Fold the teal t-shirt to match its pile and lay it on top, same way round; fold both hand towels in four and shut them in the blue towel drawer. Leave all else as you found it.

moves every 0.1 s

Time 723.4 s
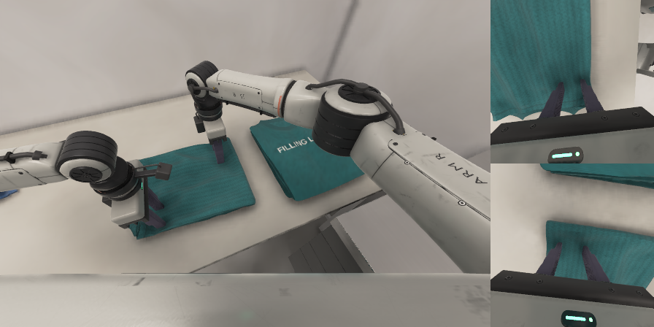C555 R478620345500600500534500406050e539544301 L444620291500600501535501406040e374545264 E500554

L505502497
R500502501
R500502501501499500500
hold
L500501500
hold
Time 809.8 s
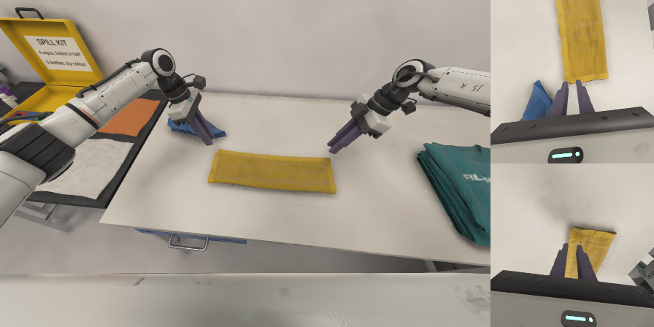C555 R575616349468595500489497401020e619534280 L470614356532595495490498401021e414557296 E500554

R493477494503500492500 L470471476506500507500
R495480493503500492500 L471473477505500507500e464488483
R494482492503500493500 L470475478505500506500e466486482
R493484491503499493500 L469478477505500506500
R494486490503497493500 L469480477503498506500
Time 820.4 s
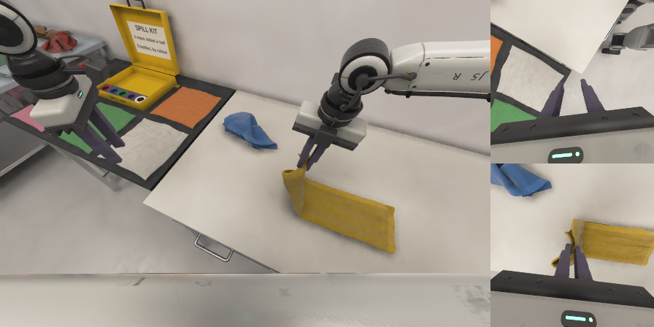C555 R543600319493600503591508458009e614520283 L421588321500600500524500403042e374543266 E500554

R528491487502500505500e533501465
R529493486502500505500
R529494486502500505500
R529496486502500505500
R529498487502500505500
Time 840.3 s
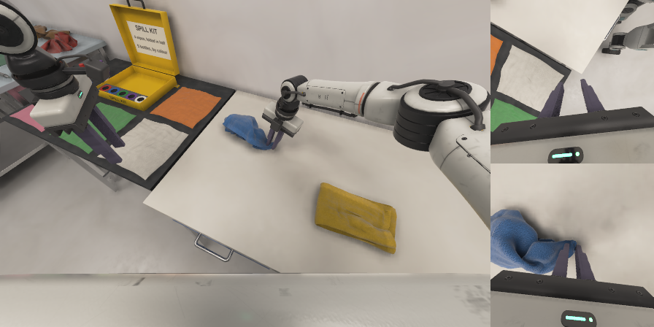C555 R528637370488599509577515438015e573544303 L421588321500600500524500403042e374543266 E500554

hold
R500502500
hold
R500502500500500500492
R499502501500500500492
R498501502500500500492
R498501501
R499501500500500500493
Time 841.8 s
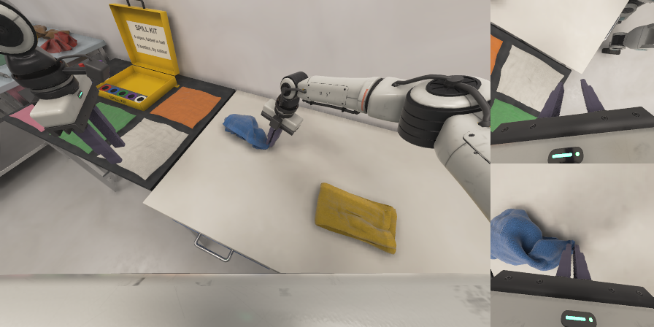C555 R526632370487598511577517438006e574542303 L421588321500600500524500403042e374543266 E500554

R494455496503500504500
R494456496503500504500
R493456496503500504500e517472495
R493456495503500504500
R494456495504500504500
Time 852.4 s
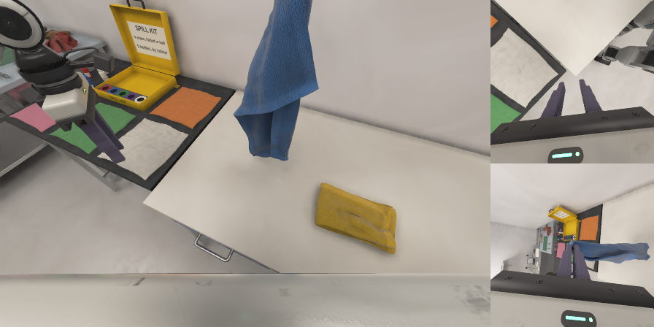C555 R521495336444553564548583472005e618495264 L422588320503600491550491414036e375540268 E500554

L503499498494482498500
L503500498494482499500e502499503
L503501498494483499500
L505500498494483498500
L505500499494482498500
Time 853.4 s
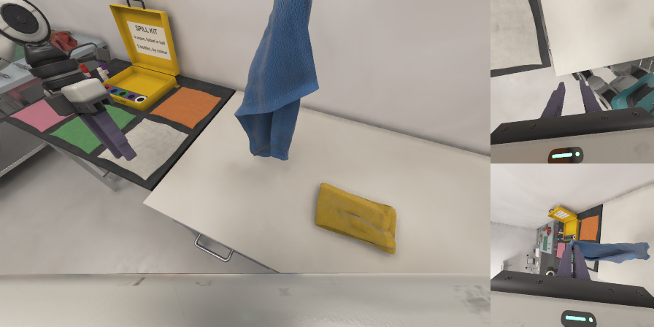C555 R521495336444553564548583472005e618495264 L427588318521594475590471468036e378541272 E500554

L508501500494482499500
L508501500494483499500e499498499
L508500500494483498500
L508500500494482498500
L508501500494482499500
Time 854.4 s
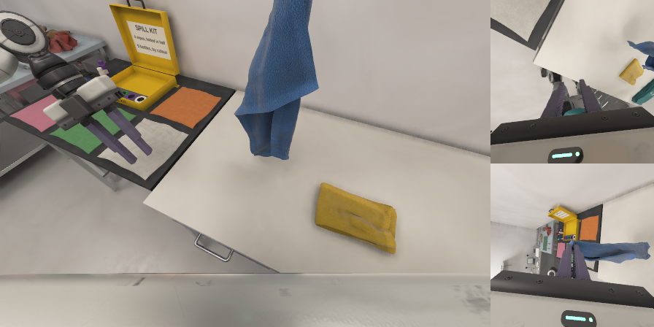C555 R521495336444553564548583472005e618495264 L437589319544586475587467538036e376542269 E500554

L510501501493483499500
L511501501493482499500
L510501501495484499500
L506500500497490499500
hold
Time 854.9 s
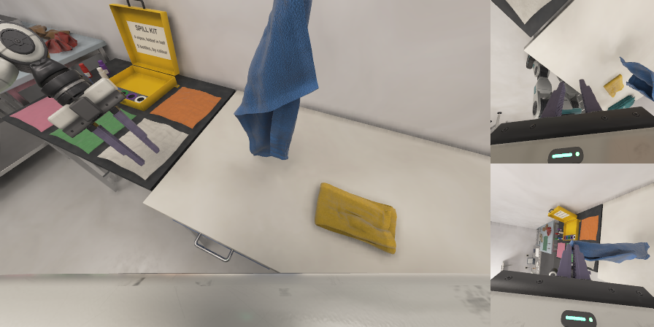C555 R521495336444553564548583472005e618495264 L441589319551584479573471562036e375543266 E500554

hold
hold
hold
L505501501497493499500
L509501502495485499500
L511501502494482499500
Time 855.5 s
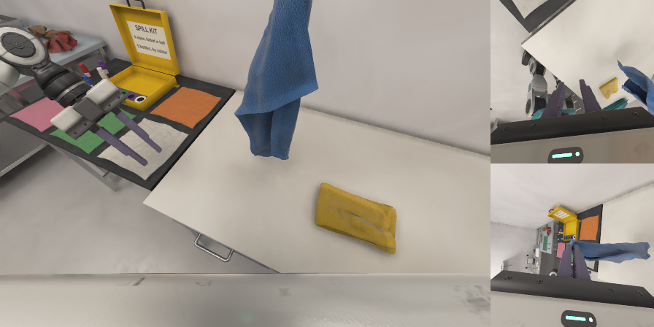C555 R521495336444553564548583472005e618495264 L443590319554582481566473570036e374544265 E500554

L512501502494482498500
L512502502494482498500
L512502502494482498500
L512502502494483498500e496497493
L512502502494483498500
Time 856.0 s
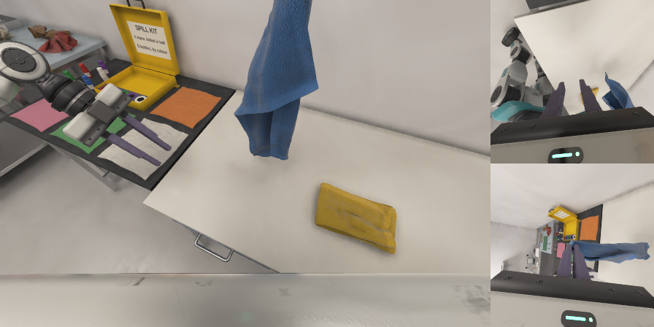C555 R521495336444553564548583472005e618495264 L450591321561579491538481591036e372543261 E500554

L512502502494482499500
L512502502493482499500
L512502503494483498500
L512503503494483498500
L512503502494482498500
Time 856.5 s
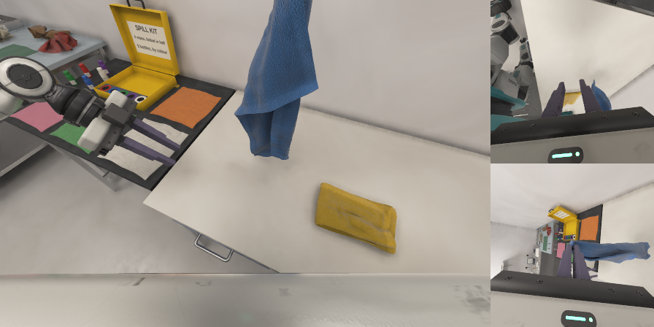C555 R521495336444553564548583472005e618495264 L456592322564577503505492600036e370543258 E500554

L513502502494483498500
L514502503495486495500
L516502503497491491500
L519501503500496486500
L523501503502499483500
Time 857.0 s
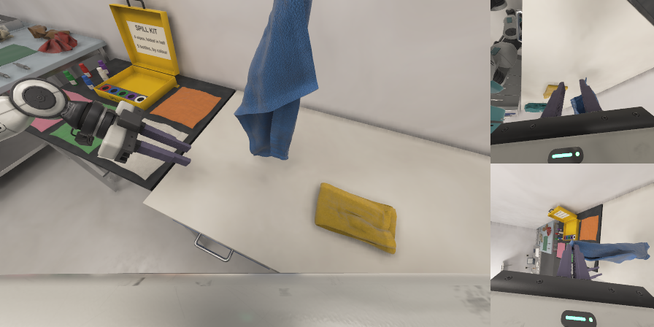C555 R521495336444553564548583472005e618495264 L465593323572568512484501599036e370545256 E500554

L527502504503501482500
L530503505503501481500
L532504505503501481500
L533504506504501481500e512526509
L534504506503501481500e515531509
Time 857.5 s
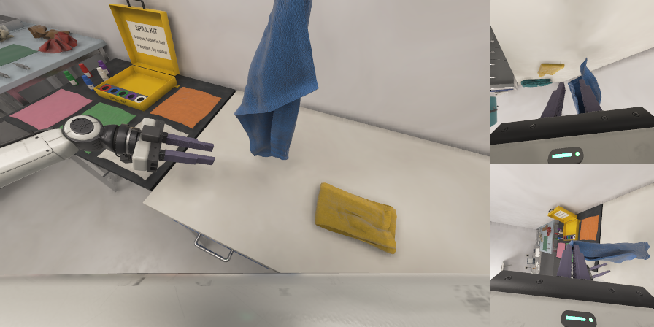C555 R521495336444553564548583472005e618495264 L481595326591539513486501599036e374557259 E500554

L535504506503501482500e520539507
L535504505503501482500e527548503
L532504505503501483500e531550499
L519503503502500489500
L506501501
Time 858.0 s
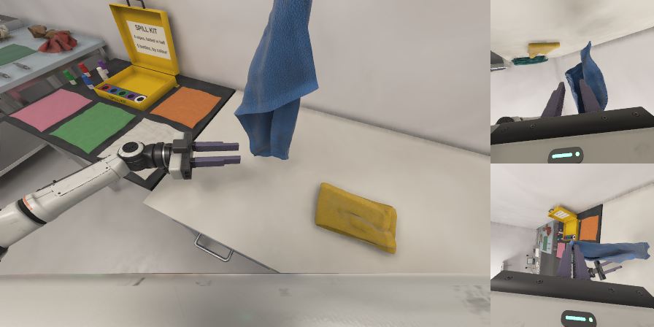C555 R521495336444553564548583472005e617495264 L498597328599509512488500599036e387579261 E500554

hold
hold
hold
hold
hold
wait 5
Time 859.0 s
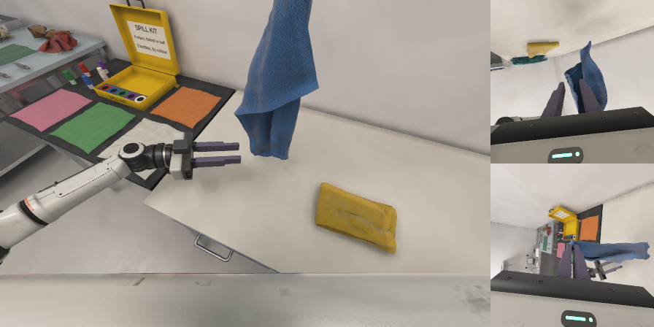C555 R521495336444553564548583472005e617495264 L498597329599509513487500599036e387579260 E500554

L509499499500504498500
L518498499500507497500
L522498499500508497500
L521499499500507498500
L521499499500505498500
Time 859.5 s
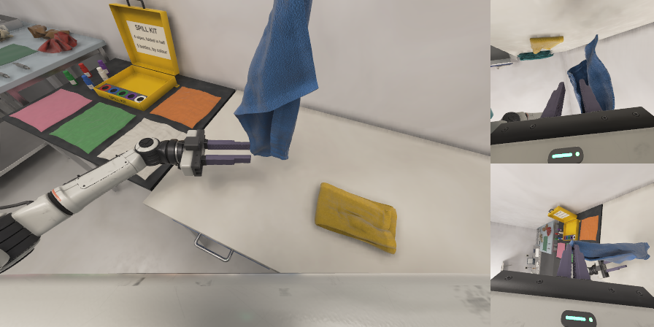C555 R521495336444553564548583472005e617495264 L506596328600504502498500600036e395582267 E500554

L521500500500503499500
L521500501
L521500501500501500500
L521501501
L521501502
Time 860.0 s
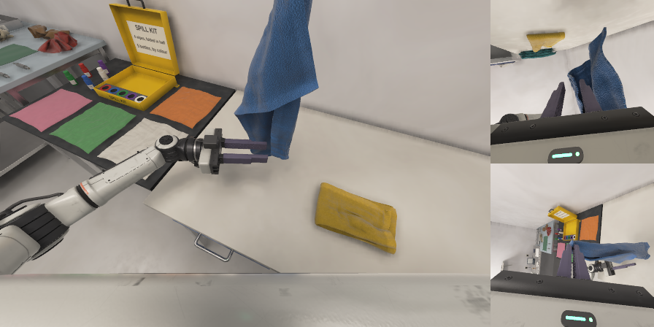C555 R521495336444553564548583472005e617495264 L518596328600503498502500600036e403585272 E500554

L521501502
L520501501
L513501500
hold
hold
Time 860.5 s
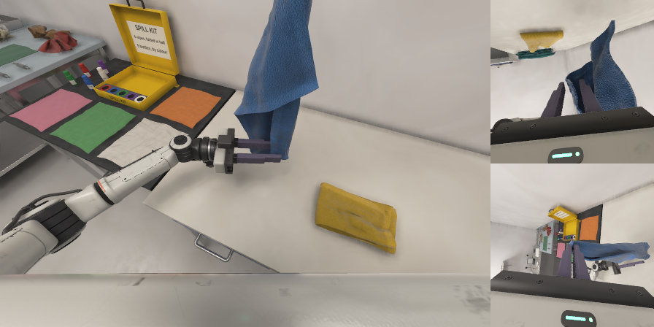C555 R521495336444553564548583472005e617495264 L526596329600503498502500600036e408586275 E500554

L499500500
hold
hold
L500500500500500500464
hold
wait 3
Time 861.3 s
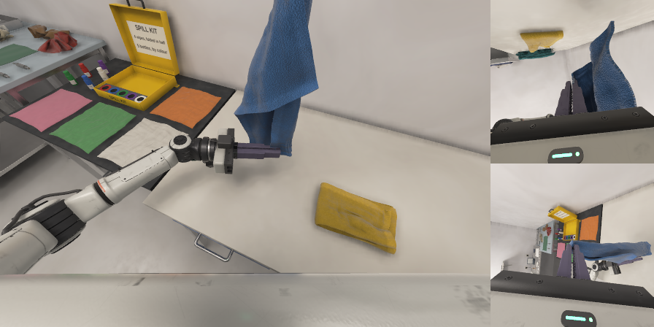C555 R521495336444553564548583472005e617495264 L526596329600503498502500600003e408586275 E500554

hold
hold
hold
hold
hold
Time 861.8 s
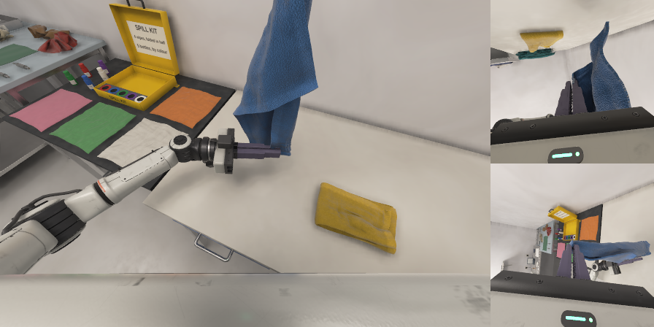C555 R521495336444553564548583472005e617495264 L526596329600503498502500600003e408586275 E500554

hold
hold
hold
hold
hold
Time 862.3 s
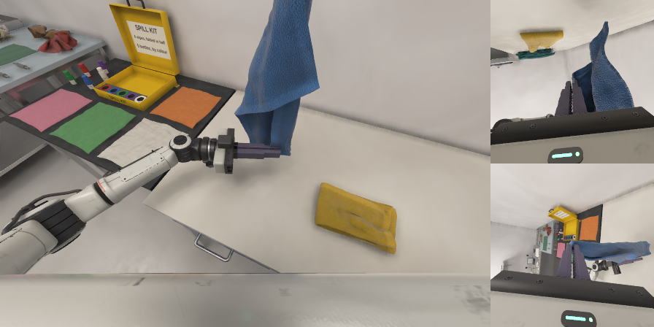C555 R521495336444553564548583472005e617495264 L526596329600503498502500600003e408586275 E500554

hold
hold
hold
hold
R499500501 L500500499505501500500e500498502
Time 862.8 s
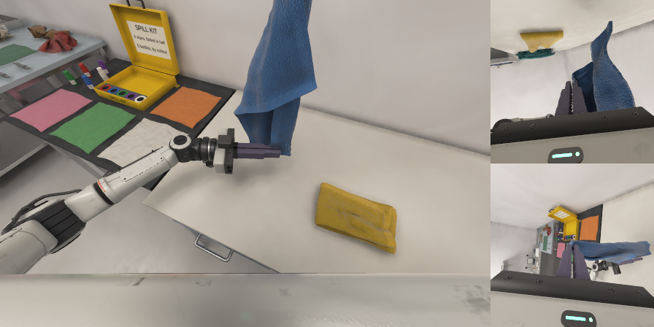C555 R521495336444553564548583472005e617495264 L526596329600503498502499600003e408586275 E500554

R498500502500501501500 L500500499511502500500
R497500503499501501500 L500500499513503500500
R497500503499501500500 L501500498512503500500
R498500503499501500500 L501500498512503500500
R498500503 L501500498512503500500
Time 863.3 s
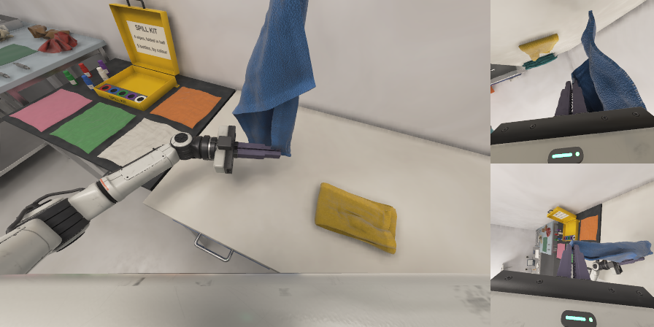C555 R519495338445554564547583470005e616494265 L526596328600504494507477597003e410586276 E500554

R498500503499500500500 L501499497512503500500
R498500502499501500500 L501499498512503500500
R498500502499501501500 L500500498513503500500
R499500502499501501500 L500500498513503500500
R499500503 L500500498512503500500
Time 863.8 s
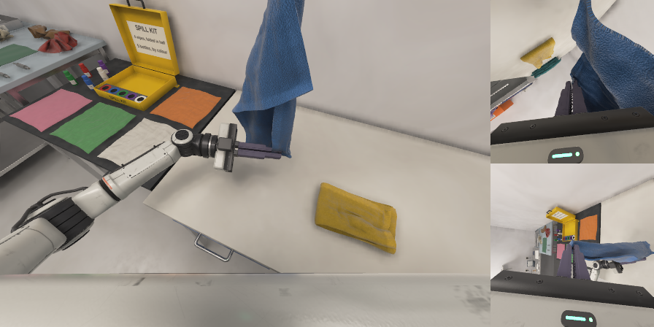C555 R518495339446555563546582467005e615493266 L526596327599506489512455588003e411586276 E500554

R498500503499500500500 L500500498512503500500
R499500502498501500500 L500500498512503500500
R499500502 L500499497512503500500
R499500502 L499499497512503500500
R499501502499501500500 L499500498512503500500
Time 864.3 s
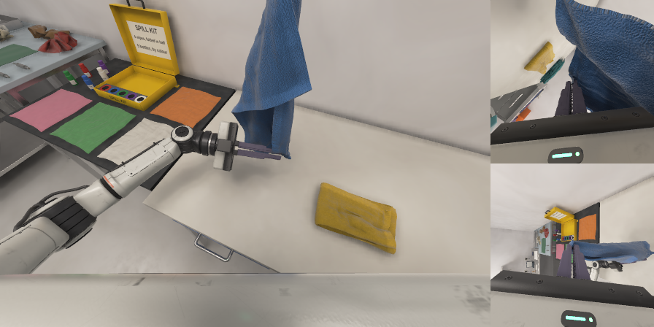C555 R518496341447557562546582465005e613492268 L526596326599509486517436575003e412586277 E500554

R499501502 L499500498513503500500e499497503
R499500503499501501500 L499499498513503500500
R500500503499501501500 L499499498512503500500
R500500502 L500500497512503500500
R500500502499501500500 L499500497512503500500
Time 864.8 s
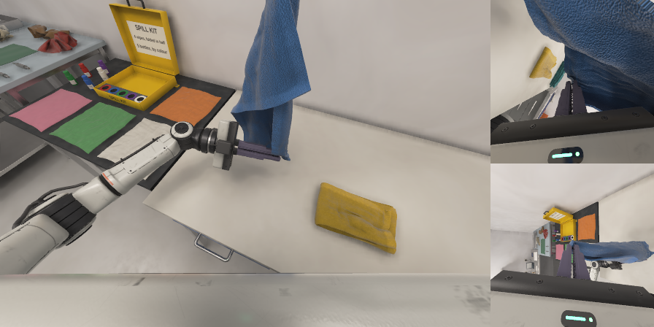C555 R517496342447558562545581462005e612492268 L526595324598512483520421557003e412585278 E500554

R500500502498501500500 L499499497512503500500
R500500502 L499499498512503500500
R500501502499501500500 L499500498513503500500
R500501502e498496499 L499499498513503500500
R500500502499501501500 L498499497512503500500
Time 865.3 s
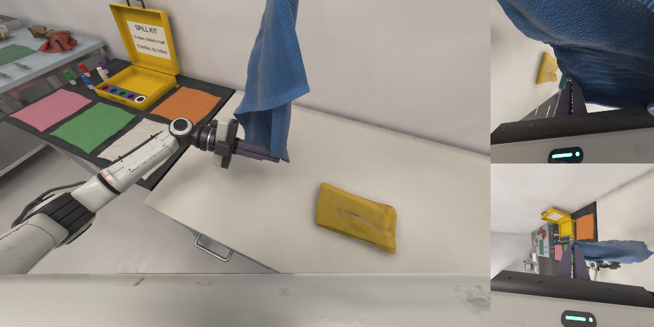C555 R517497343448560561545580459005e611491269 L525595323597516480522410537003e412585278 E500554

R500500502 L498499497512503500500
R500501502499501500500 L498499498512503500500
R500500502499501500500 L498499498512503500500
R500500501499501500500 L498499498512503500500
R501501502498501501500 L499499497513503500500
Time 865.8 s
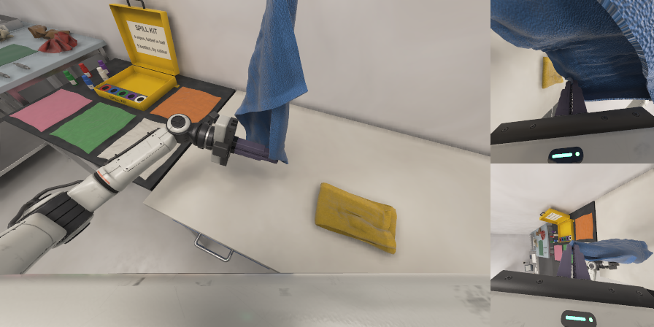C555 R517497344449561560544579457005e610490269 L524594322596520479523404514003e412585278 E500554

L498499497513503500500
R501501502499501500500 L498499498512503500500e495496501
R501501502499501500500 L498498497512503500500
R501501502 L498498497512503500500
R501501502499501500500 L497498498512503500500
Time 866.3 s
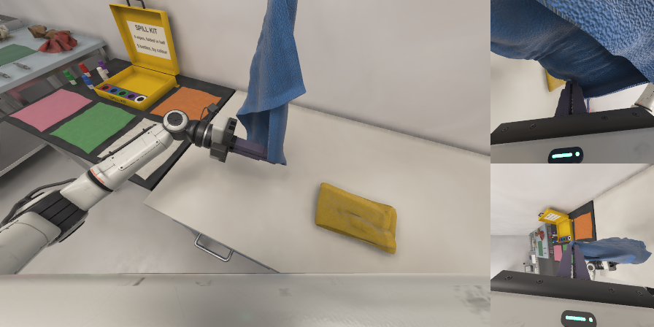C555 R518498345449562559543578455005e609490270 L523593321595525479523403490003e410583278 E500554

R501501502499501500500 L497498498512503500500
R501501501499501500500 L498498498513503500500
R501501501498501500500 L498498497513503500500
R501501502 L497498497512503500500
R501502502499501500500 L497498497512503500500
